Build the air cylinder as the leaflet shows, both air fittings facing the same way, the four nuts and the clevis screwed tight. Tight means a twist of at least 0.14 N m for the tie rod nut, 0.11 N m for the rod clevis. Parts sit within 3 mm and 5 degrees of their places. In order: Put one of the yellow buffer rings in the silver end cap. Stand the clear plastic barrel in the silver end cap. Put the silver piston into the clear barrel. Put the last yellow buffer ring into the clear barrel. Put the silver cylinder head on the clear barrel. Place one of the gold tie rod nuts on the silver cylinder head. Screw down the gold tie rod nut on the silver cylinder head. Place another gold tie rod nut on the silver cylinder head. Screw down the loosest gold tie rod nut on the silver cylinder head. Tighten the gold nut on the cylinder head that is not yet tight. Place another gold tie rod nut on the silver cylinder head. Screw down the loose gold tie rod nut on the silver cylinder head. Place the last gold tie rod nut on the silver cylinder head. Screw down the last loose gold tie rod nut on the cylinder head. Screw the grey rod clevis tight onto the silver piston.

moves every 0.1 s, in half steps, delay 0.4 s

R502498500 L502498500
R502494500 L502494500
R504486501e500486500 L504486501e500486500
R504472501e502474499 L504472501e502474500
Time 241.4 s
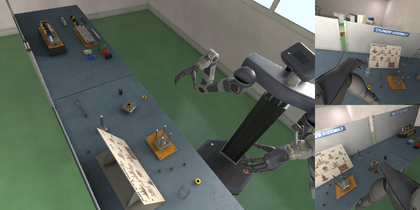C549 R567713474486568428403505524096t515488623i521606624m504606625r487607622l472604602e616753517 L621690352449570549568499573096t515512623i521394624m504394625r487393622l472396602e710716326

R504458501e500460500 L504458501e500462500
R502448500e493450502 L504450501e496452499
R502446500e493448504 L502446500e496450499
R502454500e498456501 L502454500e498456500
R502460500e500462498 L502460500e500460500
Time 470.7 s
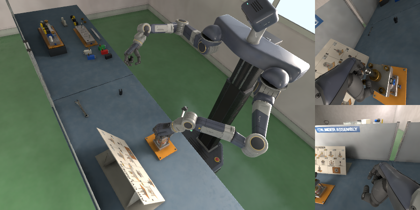C549 R487705498525579444409499459009t517530607i518564608m506543574r490540566l479539559e562678580 L532746402500600500598500480010t517470606i518436608m506456574r490460566l478461560e629690362

L506498544
L480498537
L468498503
L475500465
L490500456
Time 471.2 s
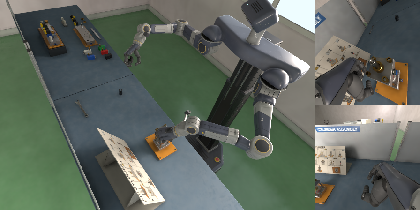C549 R486705496525579444409500458009t517530607i518564608m506543574r490540566l479539559e561678580 L536746398500600500598500480011t517470606i517433608m506456574r490460566l478461560e634691360

L496500462
Lt493497499
Lt492495498
Lt496496498
Lt499499500
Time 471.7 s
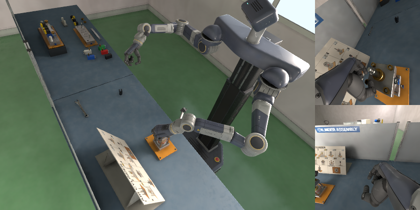C549 R487705498525579444409499459009t517530607i518564608m506543574r490540566l479539559e562678581 L532746400500600501598500479012t525473607i518436608m506456574r490460566l478461560e629691362

Lt501501500
L508494504
L506496502
hold
L502500502t501500500
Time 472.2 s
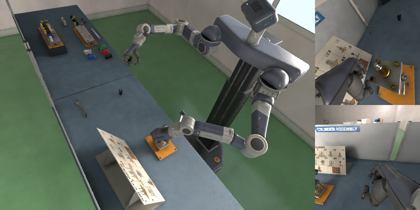C549 R486705497525579444409500459009t517530607i518564608m506543574r490540566l479539559e562678580 L530746396500600500598500480008t516469606i518436608m506456574r490460566l478461560e629691362

hold
hold
L524498497t502500500
L542498498e535500487
L537500520e524500491
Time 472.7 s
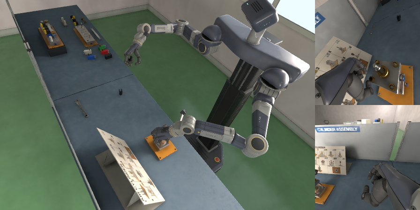C549 R486705497525579444409500459009t517530607i518564608m506543574r490540566l479539559e562678580 L531746397500600500598500480010t517470606i518436608m506456574r490460566l478461560e629691362

L518498541t499500500e498504502
L492500542t499500500e474500509
L469498517i500503499e463496512
L469498481i500501500e478496507
L486500455e500496498
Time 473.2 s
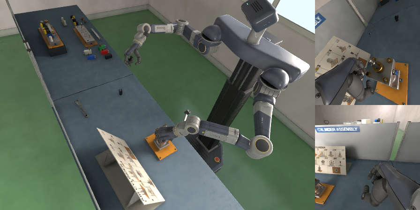C549 R487705497525579444409500459009t517530607i518564608m506543574r490540566l479539559e562678581 L536745398499600500598501480011t518470606i517433609m506456574r490460566l478461560e634691360

L514500457500500502500
L535500467t494499500
L534500503t493498500
L518500541t499499500
L492500546
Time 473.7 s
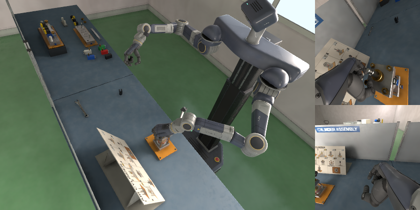C549 R486705498525579444409499459009t517530607i518564608m506543574r490540566l479539559e562678581 L532745401500600501598500479010t523471606i518436608m506456574r490460566l478461560e629690362

L471498525t501500500
L473498485e476492507
L488500455e502490496
L514500457
L535500467t494500500
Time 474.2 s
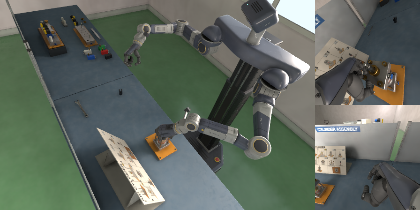C549 R486705497525579444409500459009t517530607i518564608m506543574r490540566l479539559e562678580 L536746402500600500598500480009t517470606i518435608m506456574r490460566l478461560e632692361

L534500499t492499499
L518500541t498500500
L492500546
L473498525t501500500
L473498487
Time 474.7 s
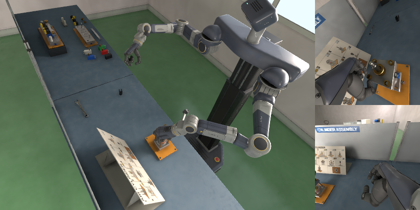C549 R487705498525579444409499459009t517530607i518564608m506543574r490540566l479539559e562678581 L535745397500600500598500480010t519470607i518436608m506456574r490460566l478461560e633691361

L486500455e498492498
L514498457
L535500467t494499500
L534500505t493498499
L518500541t498500500
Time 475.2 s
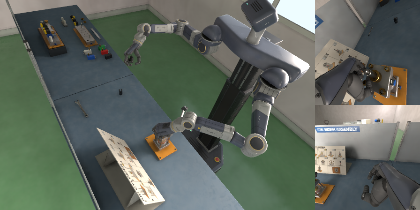C549 R487705498525579444409499459009t517530607i518564608m506543574r490540566l479539559e562678581 L532745402500600500598500480010t519470606i518436608m506456574r490460566l478461560e629691362

L492498546
L473498525t501500500
L473498485e476490505
L486500455
L512500456
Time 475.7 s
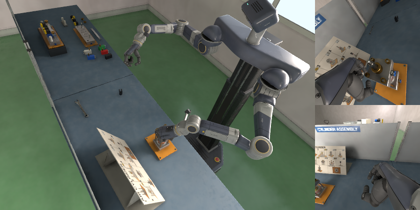C549 R486705496525579444409500458009t517530607i518564608m506543574r490540566l479539559e562678580 L537746400499600501598501480011t517470606i517433609m506456574r490460566l478461560e634692361

L529500469t494498499
L528500509t495497499
L518500543t499499500
L496498542
L479498519
